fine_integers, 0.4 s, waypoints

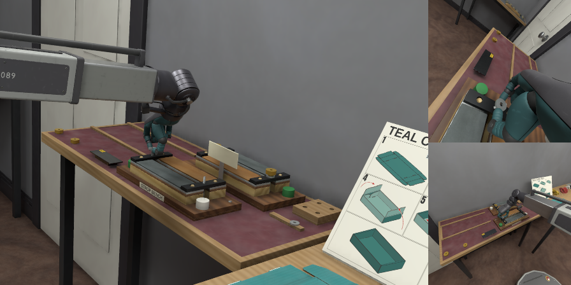R 638 286 64, -1 0 -100, -10 100 0, 1, tips 18 32 104, 19 63 105, 7 33 72, -8 29 66, -17 31 58. Base. Camera 200 -1090 527, 39 88 -28, 92 -38 9
63826,28611,6414,1556,-31318,0,72,1787,3238,10356,1857,6348,10475,674,3273,7237,-770,2884,6590,-1702,3122,5837,0,0,0

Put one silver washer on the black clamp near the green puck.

63901,28571,6169,1689,-31318,18,0,1822,3597,10223,1917,5954,10305,672,3227,7311,-788,2893,6525,-1650,3130,5909,-3,-9,1
